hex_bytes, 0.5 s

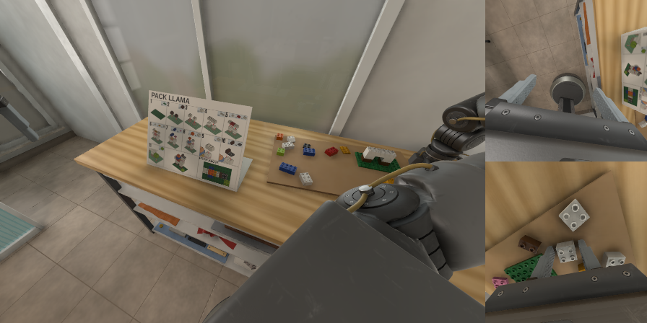R 614 463 386, 0 100 0, -51 0 -86, 47. L -484 187 243, 0 100 0, 78 0 63, 110. Base. Head -39 43. Camera 489, 0 68 73, 100 0 0

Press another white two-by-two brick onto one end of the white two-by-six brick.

809805801800800800FF6800800800800800800000800800800800800
